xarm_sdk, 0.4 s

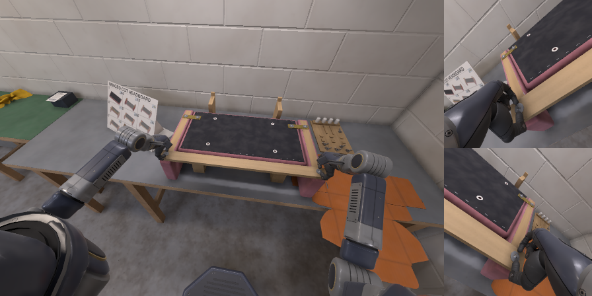R 550 -327 166, 0 0 -100, 100 0 0, 11, tips 18 28 107, 18 63 108, 7 44 65, -10 42 58, -21 41 52. L 542 338 164, -1 0 -100, -100 -1 1, 9, tips 17 -30 107, 18 -63 109, 7 -45 64, -10 -42 58, -22 -41 52. Base. Camera 112 13 740, 66 10 -75, 16 -99 0
right.set_servo_cartesian([550.4, -327.3, 166.3, -180.0, 0.1, 90.1])
right.set_gripper_position(97)
right.move_thumb(18.0, 27.8, 107.0)
right.move_index(18.1, 63.2, 108.4)
right.move_middle(6.6, 44.4, 64.7)
right.move_ring(-9.7, 41.8, 57.6)
right.move_little(-21.2, 40.8, 52.2)
left.set_servo_cartesian([542.0, 338.1, 164.0, 179.7, 0.0, -89.3])
left.set_gripper_position(77)
left.move_thumb(17.3, -30.2, 106.5)
left.move_index(17.9, -63.0, 108.8)
left.move_middle(6.6, -44.8, 64.3)
left.move_ring(-10.2, -42.1, 57.6)
left.move_little(-21.7, -41.1, 52.2)
base.move(0.0, 0.0, 0.0)

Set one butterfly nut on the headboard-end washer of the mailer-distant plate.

right.set_servo_cartesian([550.4, -328.0, 165.9, -179.9, 0.2, 90.1])
right.set_gripper_position(154)
right.move_thumb(17.0, 23.8, 107.0)
right.move_index(17.0, 70.1, 107.3)
right.move_middle(6.6, 43.4, 73.5)
right.move_ring(-9.7, 40.8, 64.0)
right.move_little(-21.2, 39.6, 55.5)
left.set_servo_cartesian([541.8, 338.2, 163.7, 179.7, 0.0, -89.3])
left.set_gripper_position(169)
left.move_thumb(17.3, -23.4, 106.4)
left.move_index(16.9, -70.6, 107.7)
left.move_middle(6.6, -44.8, 70.3)
left.move_ring(-10.2, -41.1, 62.6)
left.move_little(-21.7, -40.1, 56.2)
base.move(0.1, -0.1, 0.0)
